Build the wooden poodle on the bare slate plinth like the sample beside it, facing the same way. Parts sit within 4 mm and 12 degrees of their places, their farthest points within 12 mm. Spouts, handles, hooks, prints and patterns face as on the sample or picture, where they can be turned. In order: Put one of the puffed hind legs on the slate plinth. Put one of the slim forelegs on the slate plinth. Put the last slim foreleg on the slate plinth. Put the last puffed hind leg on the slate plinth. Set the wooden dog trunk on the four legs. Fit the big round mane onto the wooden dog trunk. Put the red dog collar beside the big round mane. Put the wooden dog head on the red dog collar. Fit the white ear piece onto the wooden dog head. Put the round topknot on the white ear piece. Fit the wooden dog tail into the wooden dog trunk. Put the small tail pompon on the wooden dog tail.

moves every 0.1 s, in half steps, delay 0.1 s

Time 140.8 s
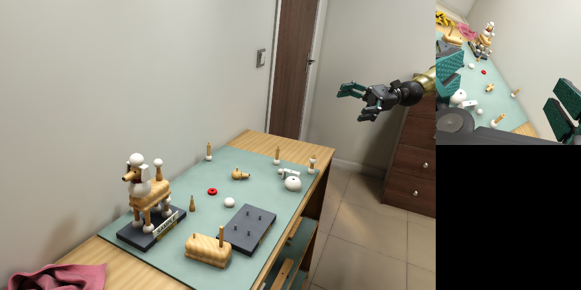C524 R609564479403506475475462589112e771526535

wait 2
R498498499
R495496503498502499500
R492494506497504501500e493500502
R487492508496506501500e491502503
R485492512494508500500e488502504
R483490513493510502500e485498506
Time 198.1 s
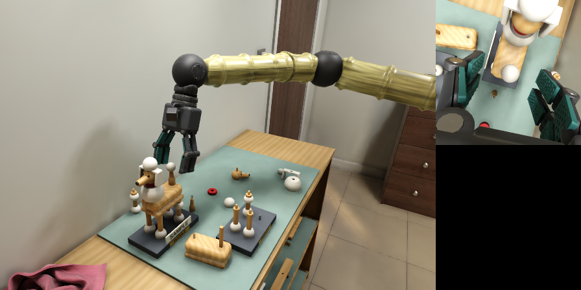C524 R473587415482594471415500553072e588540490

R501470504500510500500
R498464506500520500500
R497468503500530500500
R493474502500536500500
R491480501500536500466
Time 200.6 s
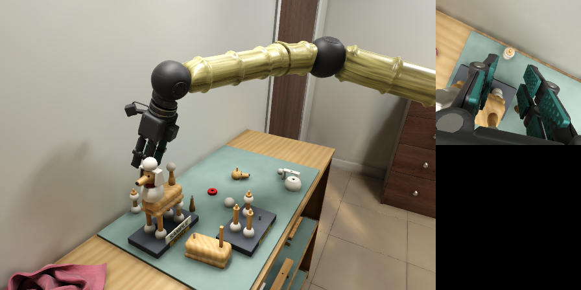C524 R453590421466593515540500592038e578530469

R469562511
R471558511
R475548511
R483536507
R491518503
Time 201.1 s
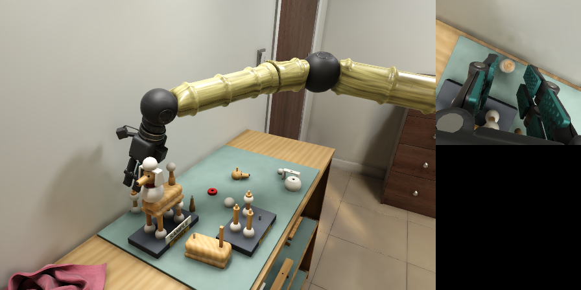C524 R446605424466593515540500592038e575539464

hold
hold
hold
R497514501
R492532504
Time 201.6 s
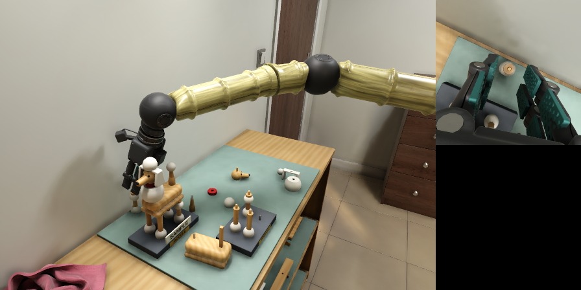C524 R445607425466593515540500592038e574540463

R488548504
R486552504
R490544505
R493526502501500503500
R497512501
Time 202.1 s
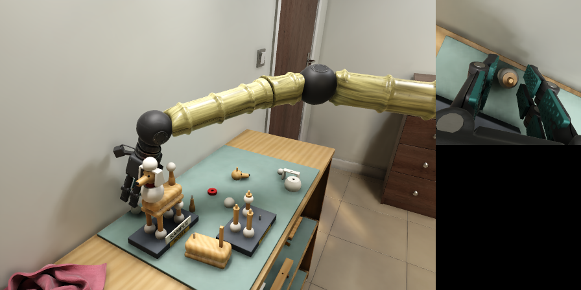C524 R442618426466593515540500592038e573547460

hold
hold
hold
R500498500500500500462
hold
hold
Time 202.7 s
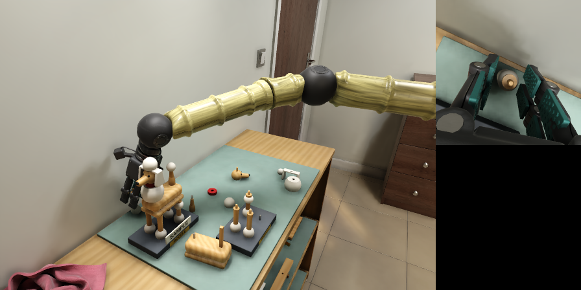C524 R442619426465592515540500592022e573547460

hold
hold
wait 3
R505486497
R511474493
R517462493
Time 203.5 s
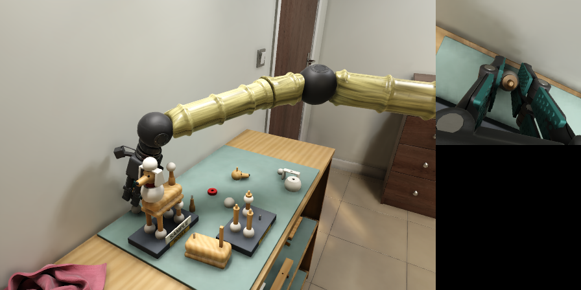C524 R443616426465592515540500592021e573545462

R518460491
R515460492
R515466494
R509464497
R503456499
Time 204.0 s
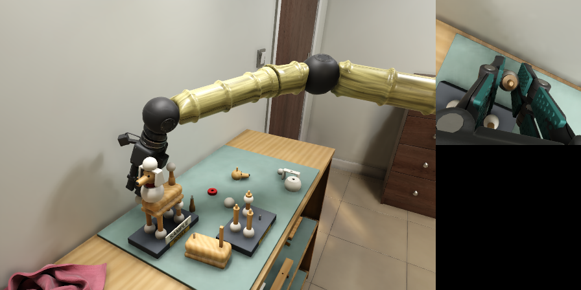C524 R447606424465592515540500592021e575539465

R499440497e503482499
R499424497
R501414498
R501412498
R500414500
